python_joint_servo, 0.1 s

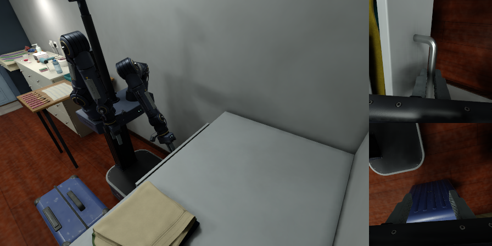R joints -27 35 -30 144 -39 5 -44, 264 -194 881, 2 0 -100, 99 -11 2, 66. L joints -50 83 -35 96 -21 -5 -27, 519 -2 775, 47 0 -88, -88 0 -47, 12. Torso joints 574. Base. Camera 1178 -582 1600, -56 59 -58, 76 64 -8
right.servo_j([-0.475, 0.612, -0.525, 2.520, -0.674, 0.088, -0.760])
right.gripper.move(0.066)
left.servo_j([-0.865, 1.443, -0.615, 1.677, -0.367, -0.079, -0.473])
left.gripper.move(0.012)
torso.move(0.574)
base.move(0.000, 0.000, 0.000)

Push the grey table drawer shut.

left.servo_j([-0.852, 1.461, -0.634, 1.634, -0.371, -0.084, -0.478])
left.gripper.move(0.007)
